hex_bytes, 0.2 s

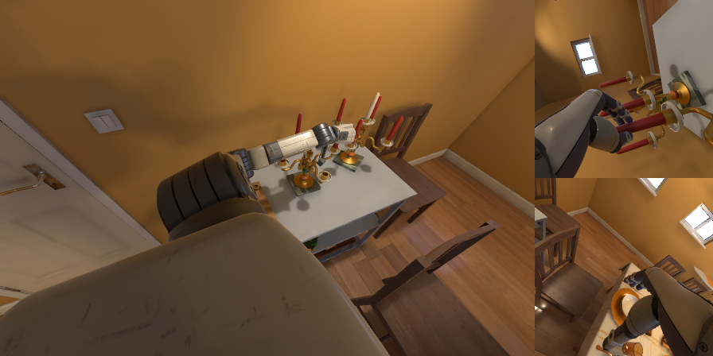R 546 285 -235, 1 100 2, 90 -2 43, 96, tips 15 -12 123, 21 106 124, 4 106 125, -13 107 122, -28 104 102. L 323 522 688, 16 48 86, -98 2 17, 11, tips 12 -33 125, 24 -58 126, 6 -60 125, -11 -43 56, -22 -42 51. Base. Head 66 50. Camera 1601, 0 76 64, 100 0 0

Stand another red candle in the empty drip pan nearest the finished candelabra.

8008008008008008000008008008008008008008008008008008008008008008007C68007DF800800800E027BA91786081F76A83281276A83B800800800800800800800800800800800
